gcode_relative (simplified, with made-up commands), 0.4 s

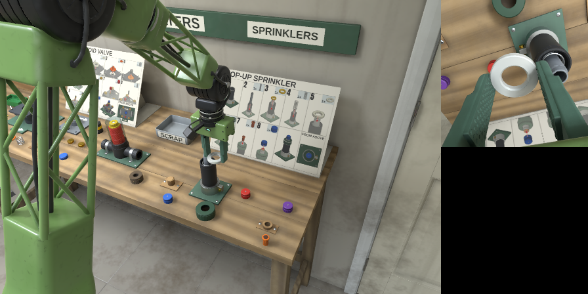R 671 20 175, 0 -1 -100, 2 100 -1, 46. Base. Camera 23 -413 799, 67 43 -60, 50 -86 -6

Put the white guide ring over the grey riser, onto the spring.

G91 G1 X22.3 Y41.4 Z-1.5 A0.0 B0.0 C0.0 S38.0
